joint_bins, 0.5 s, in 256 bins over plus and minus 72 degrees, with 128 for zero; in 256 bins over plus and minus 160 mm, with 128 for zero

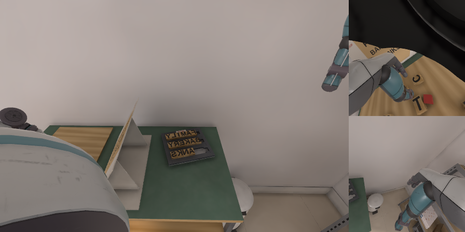R joints 118 20 -63 111 70 -113 81, 596 74 1375, 0 0 -100, 100 0 0, 119, tips 21 -14 152, 30 130 154, 6 130 155. L joints -38 32 72 96 102 -95 -91, 69 739 890, 3 -2 -100, -69 72 -3, 28, tips 21 -24 153, 22 -92 155, 9 -54 93. Torso joints 508. Base. Camera 153 63 1493, 53 60 -60, 75 -66 0

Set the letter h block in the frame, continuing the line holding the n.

128 128 128 129 128 128 128 255 128 128 128 128 128 128 128 128 128 130 158 118 88 133 119 97 60 128 128 128 128 128 128 128 128 128 128 128 128 128
